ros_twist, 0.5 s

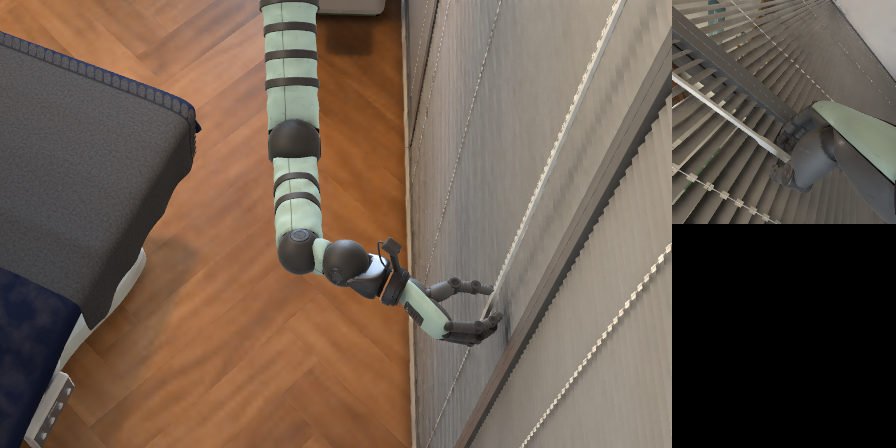R 671 316 1326, -19 98 -7, 98 19 0, 31, tips 15 24 124, 23 70 125, 5 69 125, -13 71 122, -32 66 109. Base. Camera 1286 11 2791, -46 4 -89, 2 100 3

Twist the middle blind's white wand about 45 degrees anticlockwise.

twist: {linear: {x: -0.024, y: -0.150, z: 0.001}, angular: {x: 0.00, y: 0.00, z: 0.00}}
gripper: {position: 0.050}
thumb: {thumb_x: 0.000, thumb_y: -0.011, thumb_z: 0.000}
index: {index_x: 0.002, index_y: 0.010, index_z: 0.000}
middle: {middle_x: 0.000, middle_y: 0.013, middle_z: 0.000}
ring: {ring_x: -0.001, ring_y: 0.011, ring_z: 0.000}
little: {little_x: -0.003, little_y: 0.020, little_z: 0.000}
cmd_vel: {linear: {x: 0.000, y: 0.000}, angular: {z: 0.000}}
